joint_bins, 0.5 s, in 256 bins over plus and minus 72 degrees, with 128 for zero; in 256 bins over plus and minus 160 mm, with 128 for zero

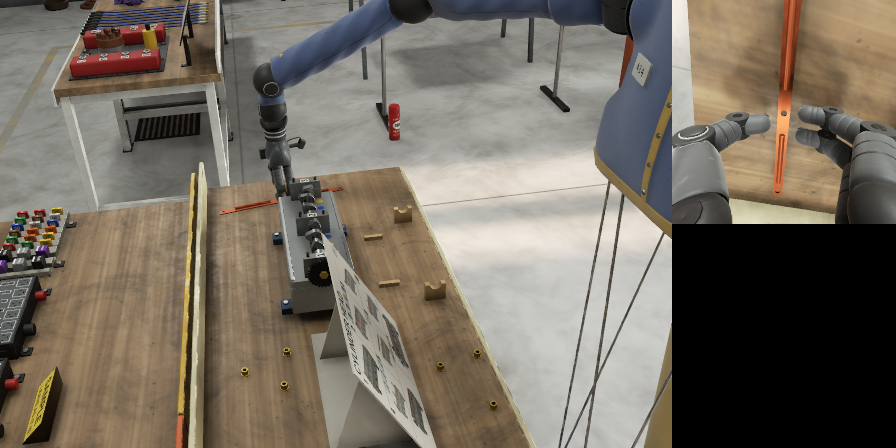R joints 78 57 -113 50 -59 15 -10, 764 -813 27, 0 0 -100, -15 99 0, 30, tips 0 -27 159, 15 26 160, -15 25 160. Torso joints 891. Base. Camera 873 1090 1081, -12 -84 -52, -98 17 -5

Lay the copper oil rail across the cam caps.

125 126 128 125 130 129 128 51 128 128 128 128 128 128 128 128 128 128 128 128 128
